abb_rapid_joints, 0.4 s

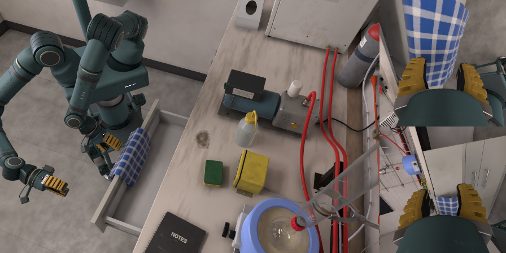R joints 92 99 84 106 -61 35 27, 551 -303 857, 67 69 -26, -19 -19 -96, 51. L joints -39 63 5 108 -74 58 62, 454 -85 863, 40 41 -82, -57 -59 -57, 56. Torso joints 102. Camera 1093 -86 1876, -49 28 -83, 44 90 4
T_ROB_R: MoveAbsJ [91.7,99.2,83.7,106.0,-60.9,34.7,27.4], vmax, fine, tool0;
T_ROB_R: g_MoveTo 51.3;
T_ROB_L: MoveAbsJ [-38.9,62.5,5.3,107.8,-73.8,58.0,61.5], vmax, fine, tool0;
T_ROB_L: g_MoveTo 56.3;
Set_torso [101.9];

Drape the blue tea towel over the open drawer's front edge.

T_ROB_R: g_MoveTo 49.9;
T_ROB_L: MoveAbsJ [-41.9,58.8,8.4,107.9,-68.4,62.3,59.4], vmax, fine, tool0;
T_ROB_L: g_MoveTo 55.1;
